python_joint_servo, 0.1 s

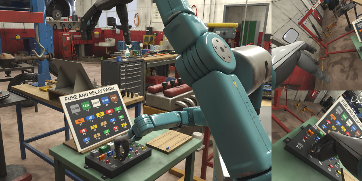R joints 52 64 -53 119 31 -88 80, 500 -362 61, 6 -4 -100, 84 -54 7, 5, tips 15 36 124, 23 55 126, 7 56 125. L joints 155 -20 -63 11 71 -108 32, 454 -19 608, 10 0 -100, -100 0 -10, 96, tips 15 12 123, 21 -106 124, 4 -106 125. Torso joints 294. Base. Camera 245 642 639, 19 -95 -25, -98 -19 2
right.servo_j([0.909, 1.112, -0.918, 2.083, 0.541, -1.533, 1.398])
right.gripper.move(0.005)
right.move_thumb(0.015, 0.036, 0.124)
right.move_index(0.023, 0.055, 0.126)
right.move_middle(0.007, 0.056, 0.125)
left.servo_j([2.711, -0.350, -1.097, 0.198, 1.239, -1.886, 0.552])
left.gripper.move(0.096)
left.move_thumb(0.015, 0.012, 0.123)
left.move_index(0.021, -0.106, 0.124)
left.move_middle(0.004, -0.106, 0.125)
torso.move(0.294)
base.move(0.000, 0.000, 0.000)

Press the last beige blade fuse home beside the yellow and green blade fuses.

right.servo_j([0.877, 1.224, -0.882, 2.150, 0.594, -1.495, 1.405])
right.gripper.move(0.011)
right.move_thumb(0.015, 0.033, 0.124)
right.move_index(0.023, 0.059, 0.126)
right.move_middle(0.007, 0.060, 0.125)
left.servo_j([2.711, -0.351, -1.097, 0.198, 1.239, -1.886, 0.553])
